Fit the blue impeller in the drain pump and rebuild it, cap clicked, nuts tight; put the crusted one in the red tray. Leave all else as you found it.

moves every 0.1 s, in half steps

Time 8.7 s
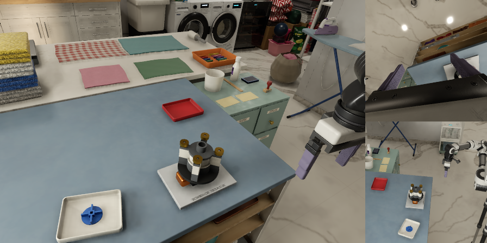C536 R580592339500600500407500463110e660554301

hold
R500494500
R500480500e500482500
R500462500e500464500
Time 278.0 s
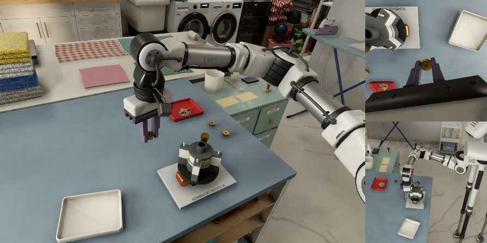C536 R483603370499600501426500433023e571559400

R609492466498416499500
R606498464498416499500e580504517
R601498468499416498500e580490511
R584500473499416498500e564496507
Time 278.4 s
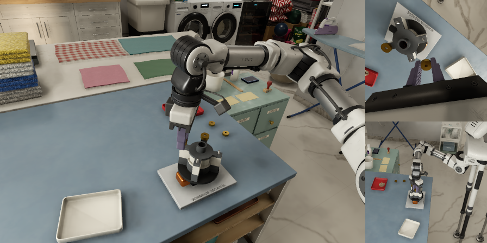C536 R508601363499600500483500401023e588558404

R563500478499422498500e546514508
R534502488498450499500e522516504
Re507510502
hold
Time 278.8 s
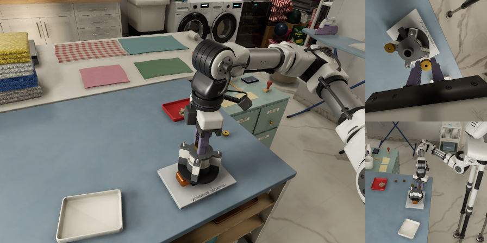C536 R516601360500600500520500402023e594560405

R498500501500500500500
R500500500
R500504500
R500520500
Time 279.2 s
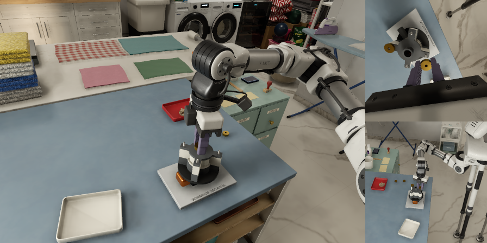C536 R516602360500600500520500402023e594560405

R501538502
R502544501
R502538499500498500500
R499530498
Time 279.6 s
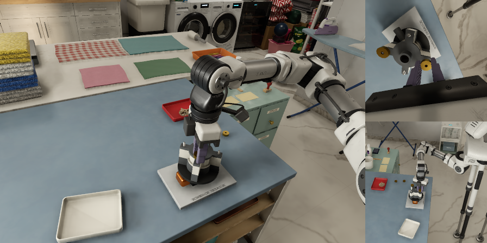C536 R516610361500600500521500402023e594564406

R500524500500506500500
R500516500500544500500
R500506500500584500500
R499504498500608500500
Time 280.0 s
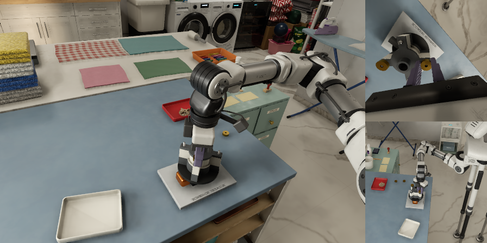C536 R516612361500600500483500401023e595564406

R499504498500612500500
R499504498500612500500
R500504500499612498500
R500504500499614498500
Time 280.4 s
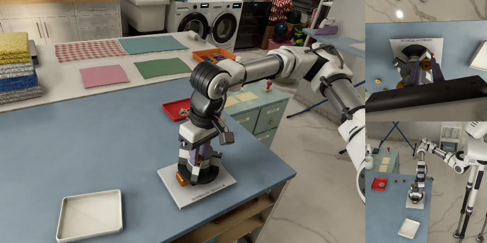C536 R516612360500600500419500442023e596558405

R500504500500614500500
R500504500502614499500
R500504500499612498500e501456487
R498502501499612498500
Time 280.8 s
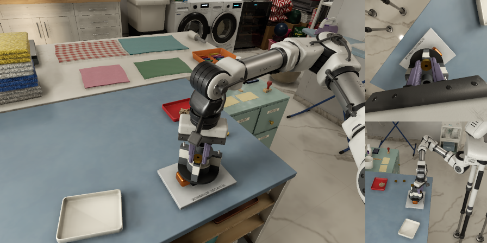C536 R516612360500600500401500516023e596550403

R500504500499614498500e500480494
R501502502499614498500e498500499
R501502502499612498500
R501502502499612498500e498504501
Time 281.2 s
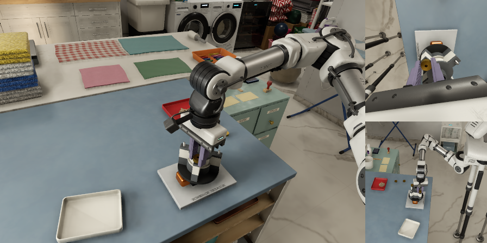C536 R516612360500600500442500582023e597547401

R501502502499612498500e498504501
R501502502499612498500e500498500
R501502502499612498500e499504502
R501502502499614498500
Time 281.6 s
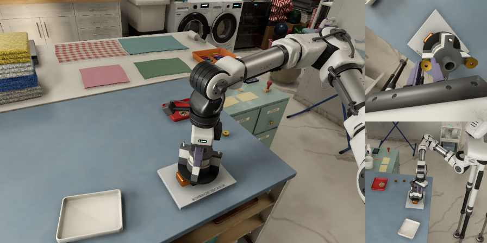C536 R516612361500600500517500599023e597547402

R502502501499612498500e500502500
R502502501499612498500e501506502
R502502501499612498500
R502502499499612498500e498504501
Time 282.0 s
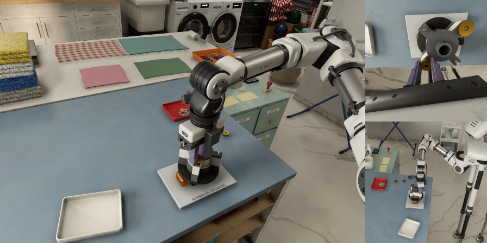C536 R516612361499600500582501557023e597546401

R502502499499612498500e500502500
R502502499499612498500e500500500
R502502499499612498500e498502501
R502502499499612498500
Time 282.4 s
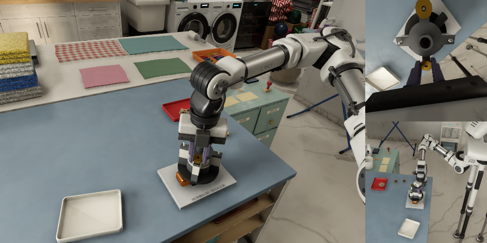C536 R516612361499600500598501482023e597547402

R502502499499604498500e500482494
R502502499499568498500
hold
hold
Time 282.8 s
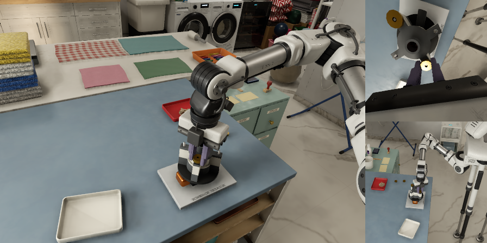C536 R516613361499600500584501446023e597544401

hold
R501500498
R499496498499500498510
hold
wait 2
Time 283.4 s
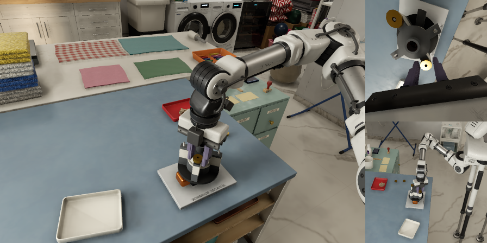C536 R516612360500600500584500445033e597544400

hold
R500500500
R500500500500492500500
R500500500500452500500
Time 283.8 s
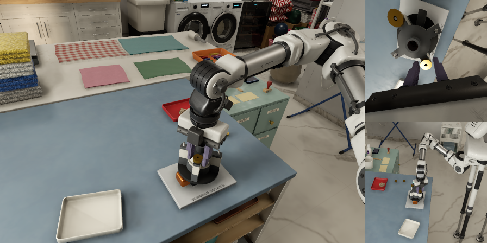C536 R516612360500600500586500449033e597544400

R500500500500410500500
R500500500500386500500
R500500500500380500500e496544514
R501500498500380500500
